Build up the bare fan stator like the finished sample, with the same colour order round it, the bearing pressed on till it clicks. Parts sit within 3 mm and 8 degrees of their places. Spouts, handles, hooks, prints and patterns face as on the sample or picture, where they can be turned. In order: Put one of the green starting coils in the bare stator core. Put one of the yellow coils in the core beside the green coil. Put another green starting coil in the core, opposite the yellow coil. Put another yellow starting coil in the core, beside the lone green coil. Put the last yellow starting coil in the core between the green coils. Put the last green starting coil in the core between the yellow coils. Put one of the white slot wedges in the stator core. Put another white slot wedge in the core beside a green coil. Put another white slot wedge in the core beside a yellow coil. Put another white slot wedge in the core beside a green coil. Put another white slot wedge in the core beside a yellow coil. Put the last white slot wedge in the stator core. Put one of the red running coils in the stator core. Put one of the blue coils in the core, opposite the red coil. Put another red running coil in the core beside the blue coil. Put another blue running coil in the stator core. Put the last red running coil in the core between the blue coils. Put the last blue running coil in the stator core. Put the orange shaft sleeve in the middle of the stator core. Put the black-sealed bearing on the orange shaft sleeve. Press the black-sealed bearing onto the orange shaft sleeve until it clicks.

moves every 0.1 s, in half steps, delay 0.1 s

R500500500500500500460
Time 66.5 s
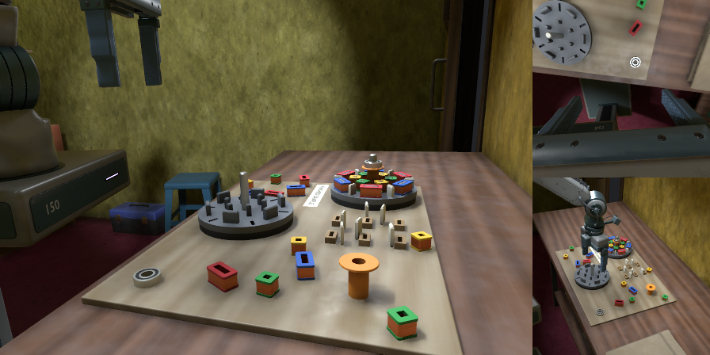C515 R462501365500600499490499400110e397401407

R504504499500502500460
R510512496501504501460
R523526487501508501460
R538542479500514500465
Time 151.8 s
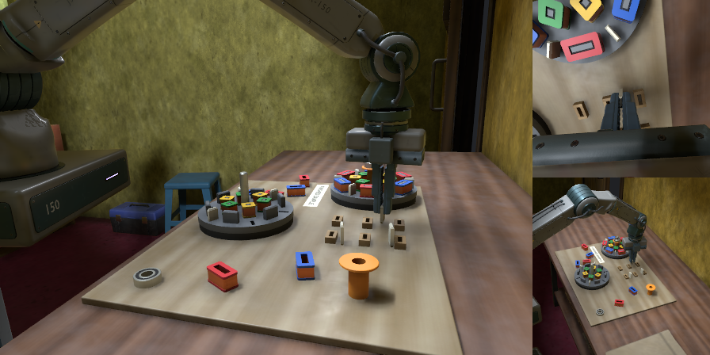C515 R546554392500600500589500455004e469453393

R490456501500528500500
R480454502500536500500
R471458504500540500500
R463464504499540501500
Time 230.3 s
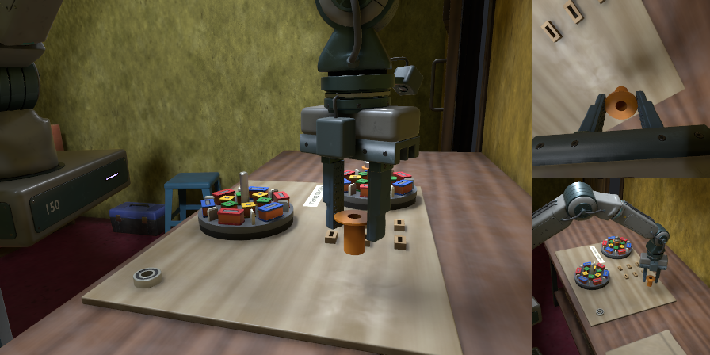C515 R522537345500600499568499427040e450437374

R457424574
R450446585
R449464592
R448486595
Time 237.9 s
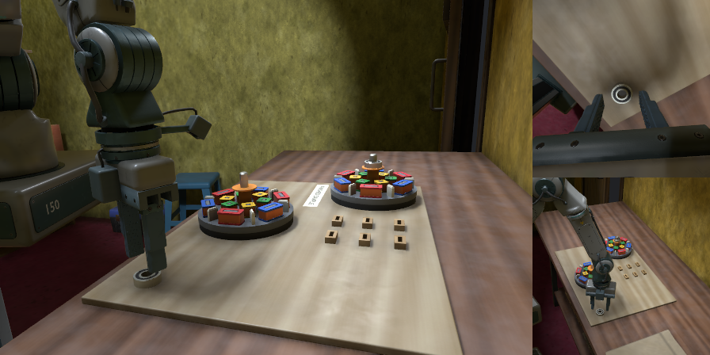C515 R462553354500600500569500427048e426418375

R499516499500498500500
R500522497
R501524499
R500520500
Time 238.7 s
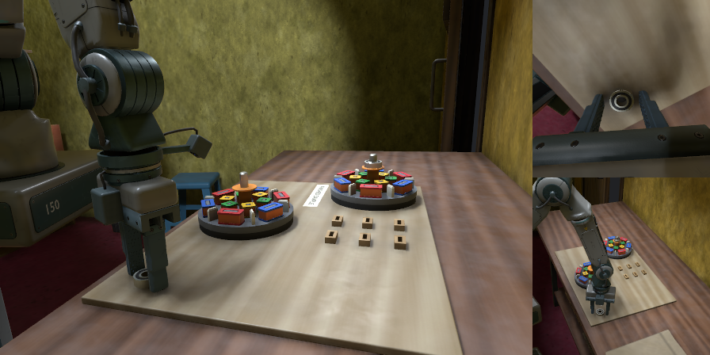C515 R462560354500600500569500428048e430422372

R500500500500500500460
R500500500500500500460
R500500500500500500463
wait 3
R500490500
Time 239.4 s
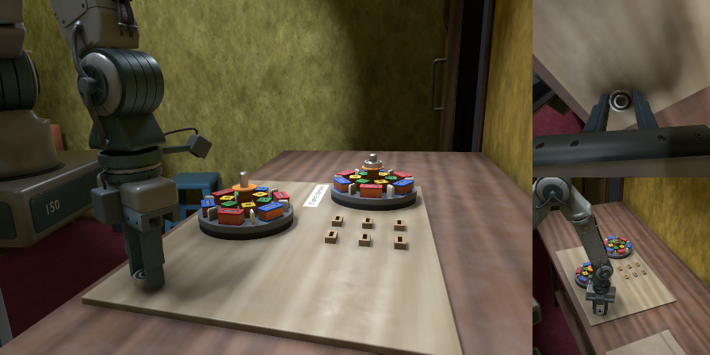C515 R462560354500600500569500428032e430422372

R503478503
R507454510
R513436521
R522420537
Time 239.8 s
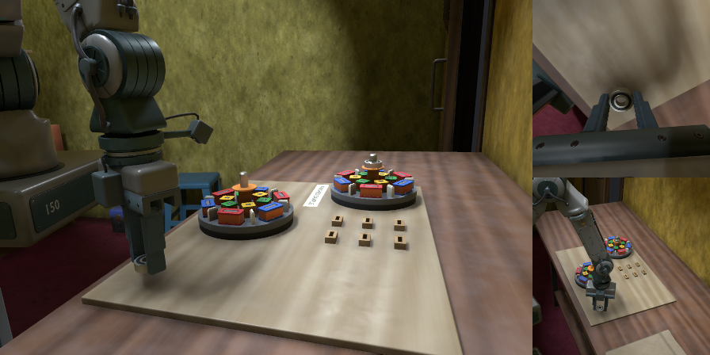C515 R463551356500600500569500428032e425417377

R531416553
R538420566
R542430573
R544450576
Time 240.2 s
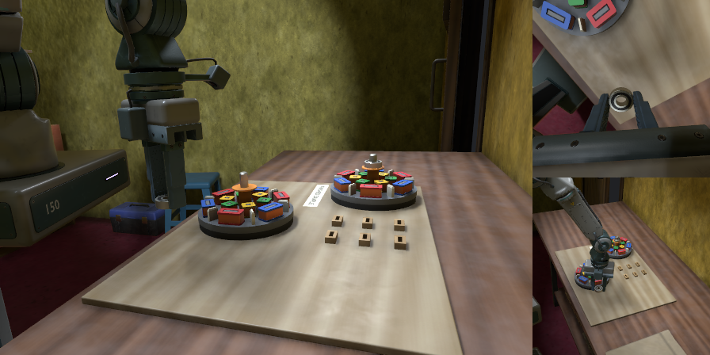C515 R471535368500600500569500428032e418409390

R544470576
R544490573
R546500575
R544508576
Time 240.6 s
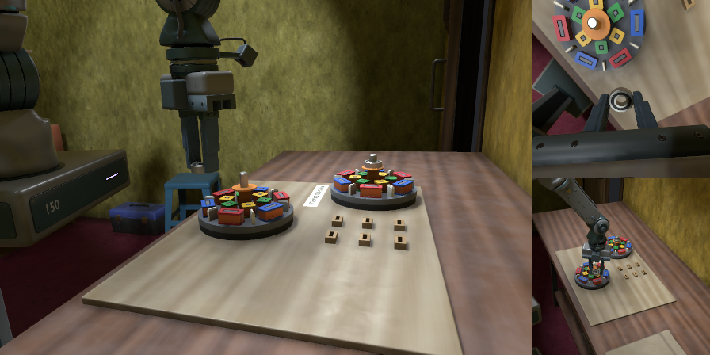C515 R480531383500600500569500428032e421409396

R543510574
R538514568
R535516560
R527516545
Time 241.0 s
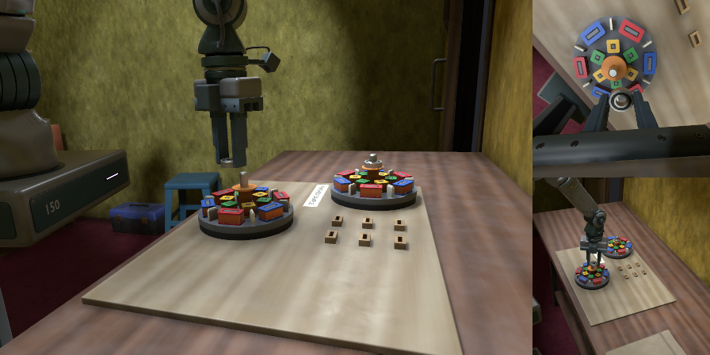C515 R488534398500600500569500428032e428411399

R517512531
R509508516
R504504504
hold
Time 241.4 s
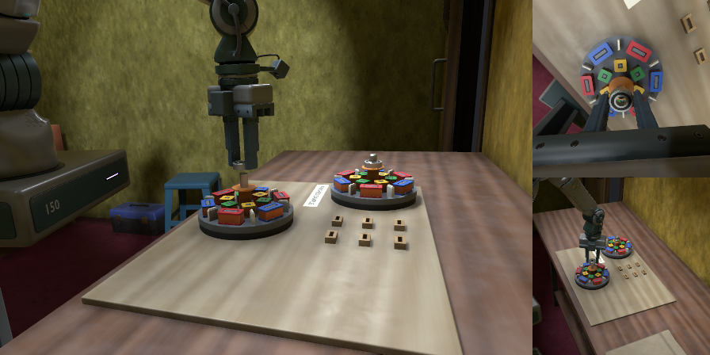C515 R491536402500600500569500428032e431413400

hold
R499500501
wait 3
R500504500
R500506500
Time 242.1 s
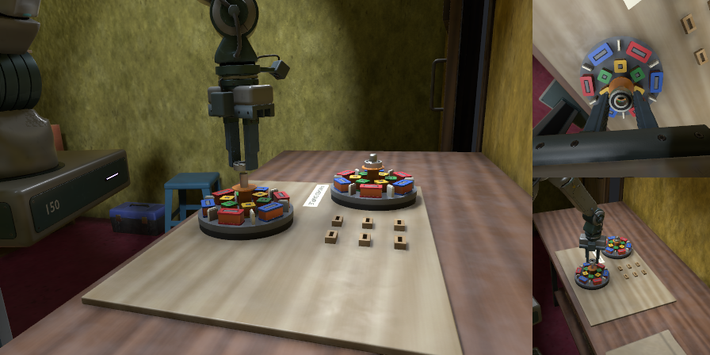C515 R491536402500600500569500428032e432413400

R499510499
R499512499
R500512500
R500510500
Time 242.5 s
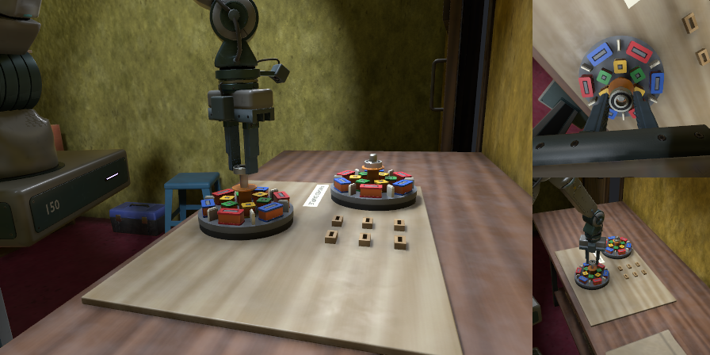C515 R490538402500600500569500428032e433414400

hold
hold
hold
R500504500
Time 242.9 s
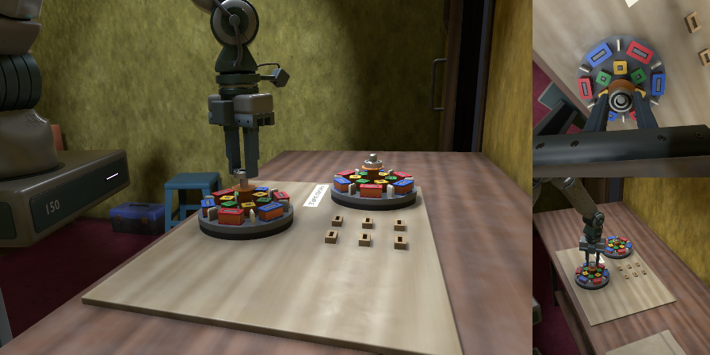C515 R490539402500600500569500428032e433414400

R500508500
R500514500
R500516500
R500514500
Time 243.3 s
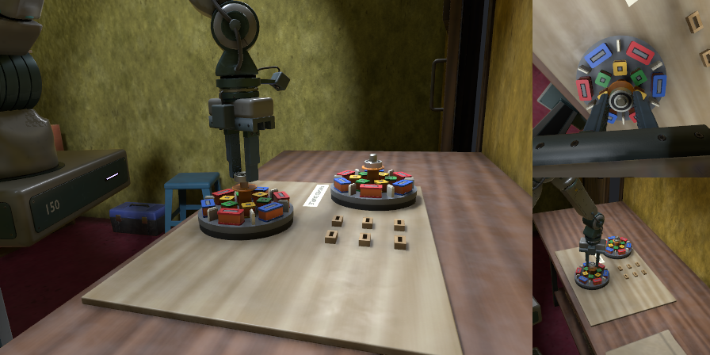C515 R490542402500600500569500428032e435415400

R500510500500500500510
R500506500500500500506
R500502500
R500494500
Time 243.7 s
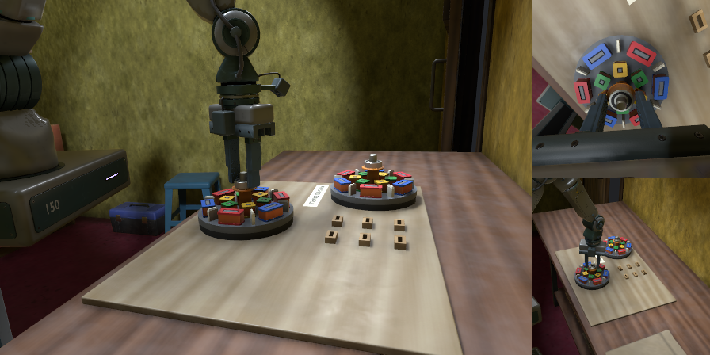C515 R491543402500600500569500428038e436416399

R500486500
R500484500
R500488500
R500494500
